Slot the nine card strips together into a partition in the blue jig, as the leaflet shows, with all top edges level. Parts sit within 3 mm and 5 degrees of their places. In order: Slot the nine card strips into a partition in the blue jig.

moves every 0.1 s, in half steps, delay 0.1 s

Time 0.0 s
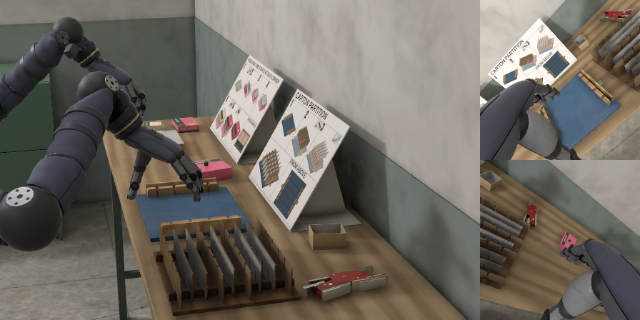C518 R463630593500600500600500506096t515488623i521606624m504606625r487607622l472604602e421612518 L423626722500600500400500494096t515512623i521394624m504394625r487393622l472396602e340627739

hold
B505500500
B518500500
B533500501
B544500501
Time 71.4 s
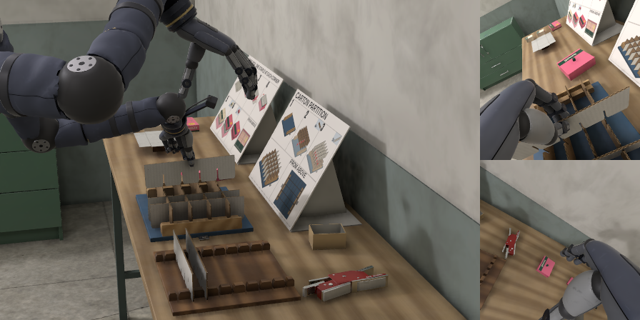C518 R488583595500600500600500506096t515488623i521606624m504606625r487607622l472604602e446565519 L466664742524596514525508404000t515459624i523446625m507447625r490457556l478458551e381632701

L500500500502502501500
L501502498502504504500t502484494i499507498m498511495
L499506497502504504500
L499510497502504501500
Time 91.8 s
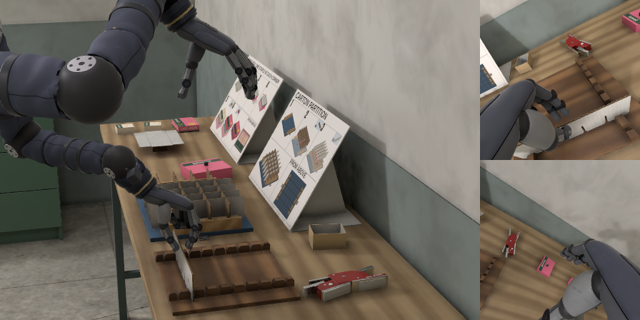C518 R488583595500600500600500506096t515488623i521606624m504606625r487607622l472604602e446565519 L466680645514596477404508475013t515467624i524439625m506439625r490460566l479461559e371635699

L500514500
hold
hold
hold
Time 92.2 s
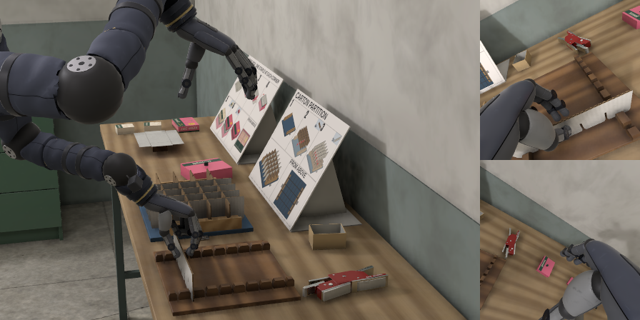C518 R488583595500600500600500506096t515488623i521606624m504606625r487607622l472604602e446565519 L467683645514596477404508475013t515467624i524439625m506439625r490460566l479461559e370636698

Lt500495500i500505500m500504500
hold
Li500505500m500504500
Lt500496500i500506500m500504500
Lt500496500i500505500m500504500
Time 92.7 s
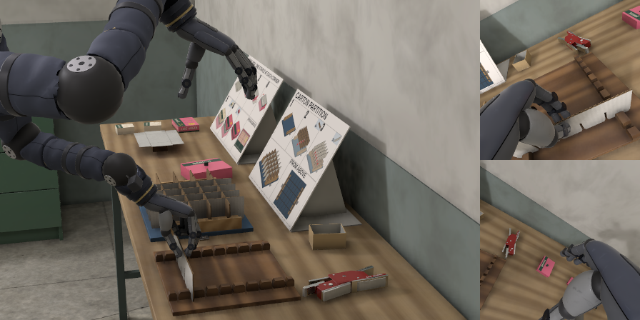C518 R488583595500600500600500506096t515488623i521606624m504606625r487607622l472604602e446565519 L467683645514596477404508475003t515462624i524444626m506443625r490460566l479461559e370636698

Lt500496500i499505500m500504500
Lt500501499i499501499m500505500
Lt500492497i498505498m500502499r500500499
Lt501485495i498508497m500504497r500500497l500500498
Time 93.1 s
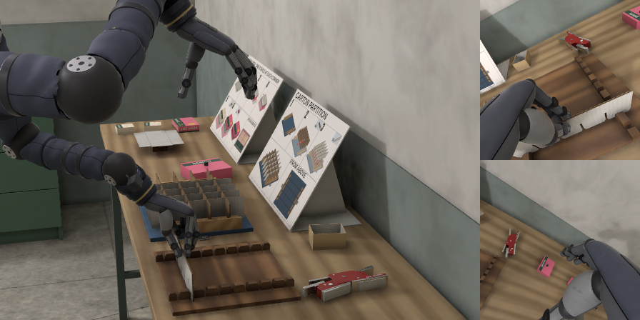C518 R488583595500600500600500506096t515488623i521606624m504606625r487607622l472604602e446565519 L467683645514596476404508475000t515463625i523449626m506448625r490460566l479461559e370636698

Lt502478492i499507496m500504496
L500494500i499506497r500500497l501500497
L500480500t502480493i498506497r500500497
L500456500t502481493i498506497m499504498r500500497l501500498
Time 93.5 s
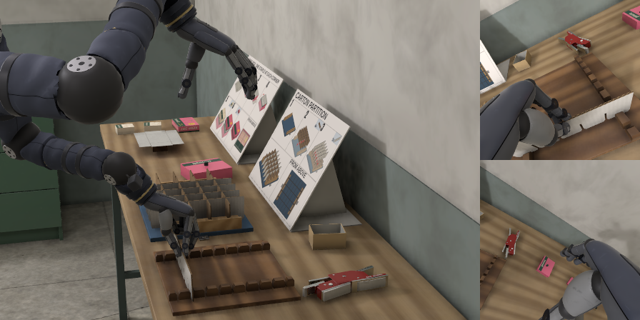C518 R488583595500600500600500506096t515488623i521606624m504606625r487607622l472604602e446565519 L467682645514596477404508474000t515461625i524449626m506448624r490460563l479461557e370636698

L500432500i498506497r500500497l500500498e515488518
L498424508e517484523
L495432520i499505497m500506497r500500497l500500498e509482528
L492454542500494500500e495480532
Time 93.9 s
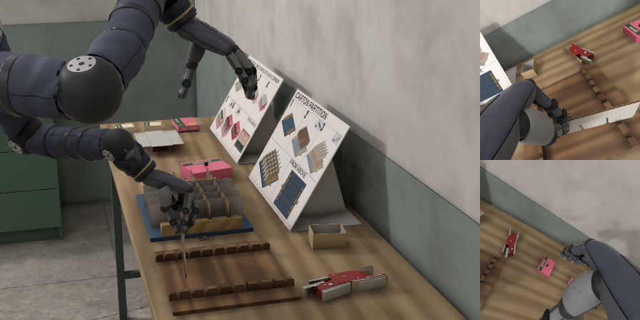C518 R488583594500600500600500506096t515488623i521606624m504606625r487607622l472604602e446565519 L466668646514596477404508474000t514461625i523450626m506446624r491460560l479461554e373633702

L488476565500484500500i499505497r500499498l500499498
L487492583500476500500
L491500592500468500500
L495500596500464500500t504481493r499499499l500499499
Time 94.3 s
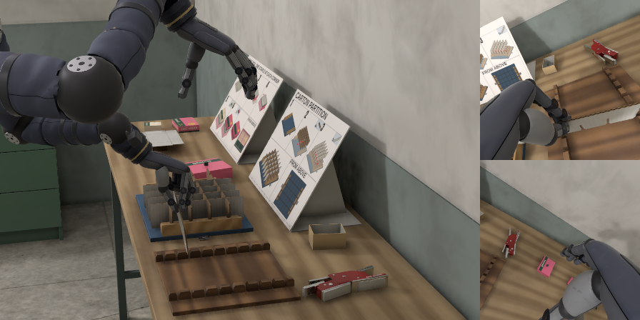C518 R488583595500600500600500507096t515488623i521606624m504606625r487607622l472604602e446565519 L464663662518596479408508461000t514461625i524450625m507446624r491459557l479460552e368629709

L498500596502464501500e477486519
L498502596502462501500e481486517
L498502596500462500500r500499499l500499499
L498500596500462500500
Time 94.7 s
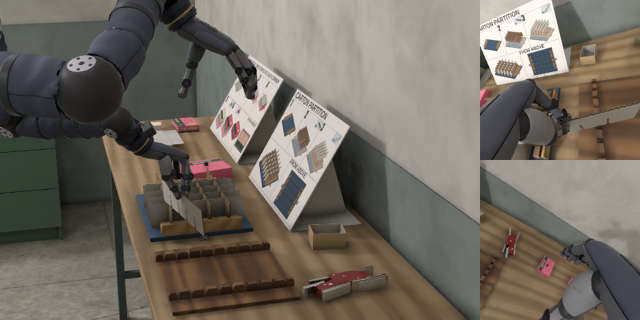C518 R488583595500600500600500506096t515488623i521606624m504606625r487607622l472604602e446564519 L464663683523596485423508437000t514461625i524450625m507446624r490458557l478459551e363626713

L498500596502462501500
L496500595502464501500
L497500593500464500500e499494509
L499500594500462500500e505494507
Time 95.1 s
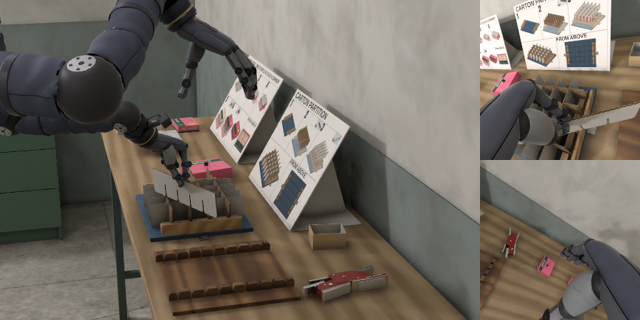C518 R488583595500600500600500506096t515488623i521606624m504606625r487607622l472604602e446564519 L464663705526596491444508418000t514461625i524450625m507446624r490458556l478458551e360625714

L500500597502462501500e510498503
L498500596502462501500e513500501
L499500594500462500500e518500501
L499500594500464500500e522498501
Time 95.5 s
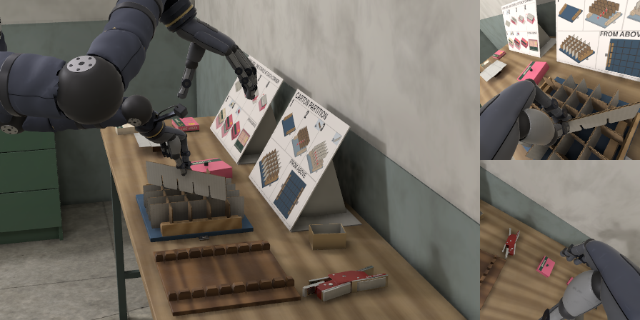C518 R488583595500600500600500506096t515488623i521606624m504606625r487607622l472604602e446565519 L463663727527596499470508405000t514461625i524450625m507446624r490458556l478458551e362624715

L499500594502464501500e528498500
L497500593502462501500e532498500
L493500593502462501500e533496503
L490498589503464499500t505481493i499504498m499507497r500499500e531492502
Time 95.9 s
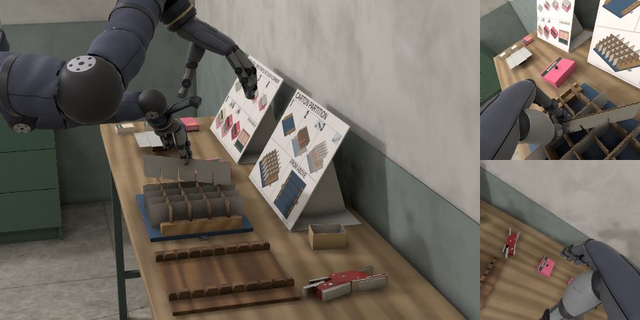C518 R488583595500600500600500506096t515488623i521606624m504606625r487607622l472604602e446565519 L463663748526596507498507400000t514461625i524450625m507446624r490458556l478458551e368624715

L485500582500466500500e531492502
L485500563500470500500e527494502
L490500538502480501500
L495500516502490501500
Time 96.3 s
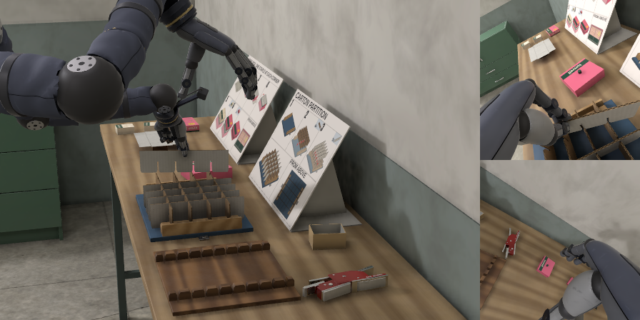C518 R488583595500600500600500507096t515488623i521606624m504606625r487607622l472604602e446565519 L460663765524596513522508403000t515461625i524450626m506446625r490457556l478458551e374622716

L498500503
L500498500501498498500
hold
L500500500500500500500
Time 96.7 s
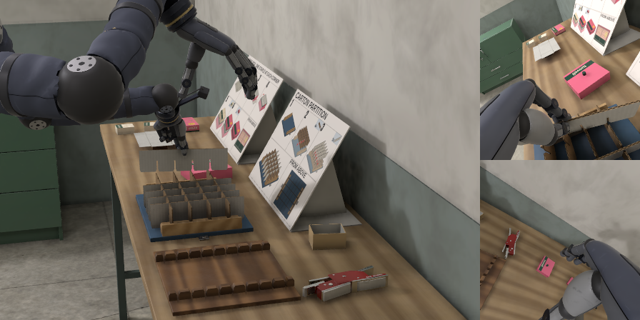C518 R488583594500600500600500506096t515488623i521606624m504606625r487607622l472604602e446565519 L460663766523596514526508404000t515461625i524450626m506446625r490457556l478458551e376622716

hold
L500500500498498499500
L501500498497494498500
L501500498494490499500
L500498500494488499500
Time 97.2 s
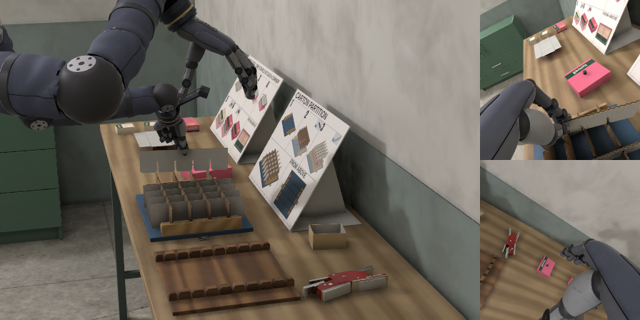C518 R488583595500600500600500506096t515488623i521606624m504606625r487607622l472604602e446565519 L460663766524596513529506404000t515461625i524450626m506446625r490457556l478458551e377622715

L500498500492486498500
L500500500493488496500
L500502500495490497500
L500508500496492500500
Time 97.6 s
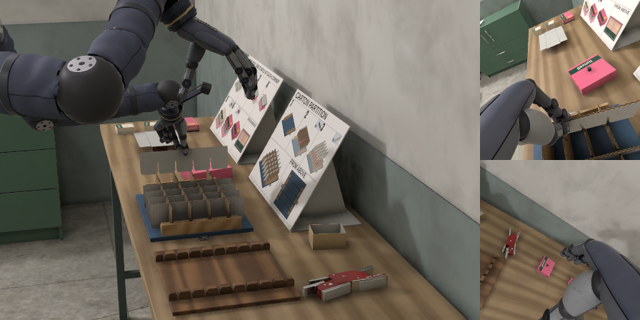C518 R488583595500600500600500506096t515488623i521606624m504606625r487607622l472604602e446565519 L460664766525596510537500407000t515461625i524450626m506446625r490457556l478458551e380623714

L500518500
L498530499
L498540499
L500544500
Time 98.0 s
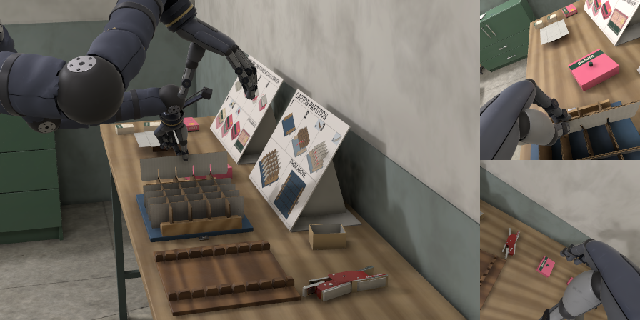C518 R488583595500600500600500507096t515488623i521606624m504606625r487607622l472604602e446565519 L460670766524597509540499408000t515461625i524450626m506446625r490457556l478458551e381624712

L500544500t505480492i499503498
L500542500
L500540500
L501534498
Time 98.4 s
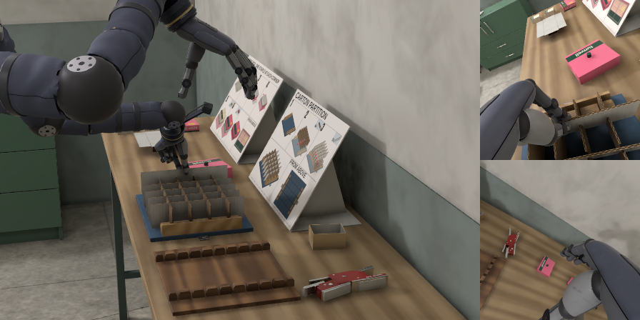C518 R488583595500600500600500506096t515488623i521606624m504606625r487607622l472604602e446565519 L460678766524597509540499408000t515461625i524450626m506446625r490457556l478458551e382625710

L500522500
L500512500
hold
hold
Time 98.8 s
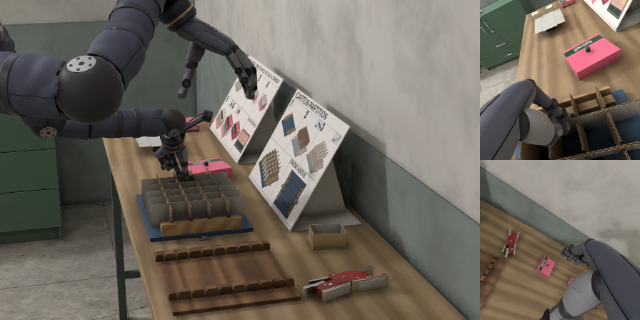C518 R488583594500600500600500506096t515488623i521606624m504606625r487607622l472604602e446565519 L460683766524597509540499408000t515461624i524450626m506446625r490457556l478458551e383626709

hold
L500502500t504485495i499503499m499505498
L500500500t501495499i500501500m500502500
Lt500501500i500499500m500499500
L500498500t500502500i500498501m500498500
L500492500t500503499i500496500m500497499
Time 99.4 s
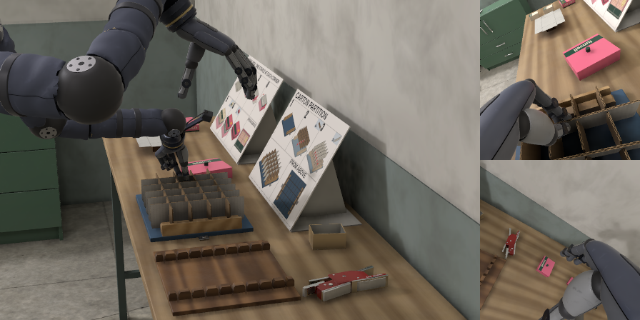C518 R488583595500600500600500506096t515488623i521606624m504606625r487607622l472604602e446565519 L460682766524597509540499408000t515462625i524449626m506446625r490457556l478458551e383626709

L500482500t500503500i500495501m500496500
L500466500t501505500i500492499m500495500r500502504l500502504e490492513
L499452497t501503500i500491498r500501503l500501503e488490516
L499442490i500492499r500502507l501502506
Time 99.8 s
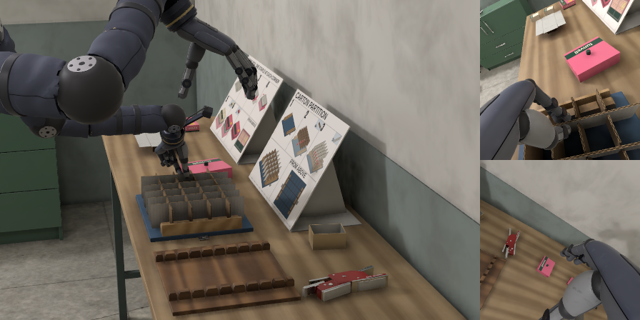C518 R488583595500600500600500506096t515488623i521606624m504606625r487607622l472604602e446565519 L460678766524597509540499408007t515466625i523446627m506441625r490457557l478459551e382625710

L500436479500500500500r500500504l500500503
L504434461i500499501r500500504l500500503
L507434444r500500502l500500502
L509434429r500500502
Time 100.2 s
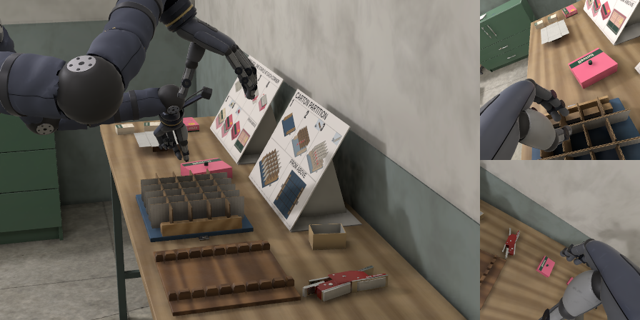C518 R488583595500600500600500506096t515488623i521606624m504606625r487607622l472604602e446565519 L460665761525596510540499408014t515467624i523439626m506439625r490459563l478460557e380624712

L510436418e512504491
L512446415r500501501l501500501e517504487
L511458416r500501501
L509474424l500501501
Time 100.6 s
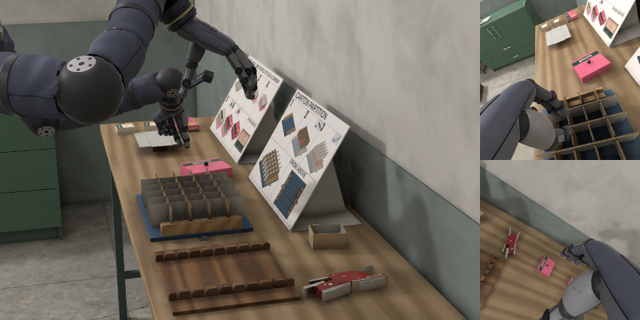C518 R488583595500600500600500506096t515488623i521606624m504606625r487607622l472604602e446565519 L462651744525596510540499408013t515468624i523439626m506439625r490459565l478460558e383626710

L508488435r500500501l500501501
L505496455
L503500474
L502500489
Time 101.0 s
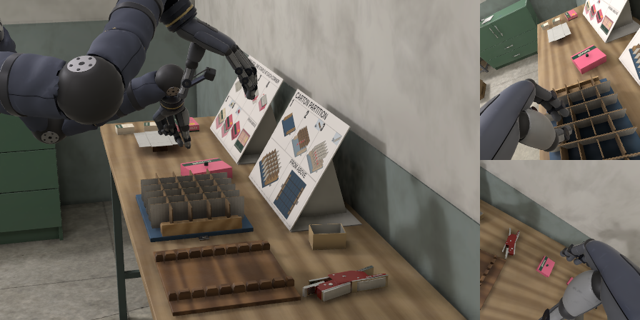C518 R488583594500600500600500506096t515488623i521606624m504606625r487607622l472604602e446565519 L464647730525596510540499408013t515468624i523439626m506439625r490460566l479461560e386628704

hold
hold
hold
hold
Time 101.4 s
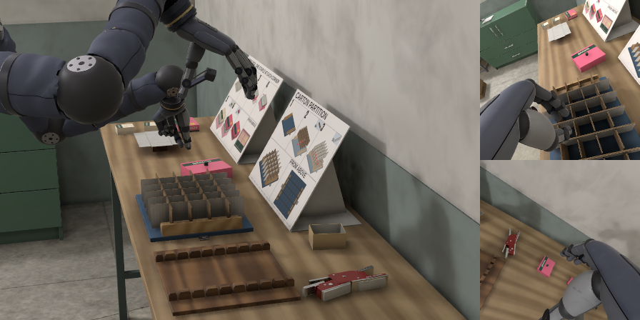C518 R488583595500600500600500507096t515488623i521606624m504606625r487607622l472604602e446565519 L464647728524597510540499408013t515468624i523439626m506439625r490460566l479461560e387628704

hold
hold
hold
hold
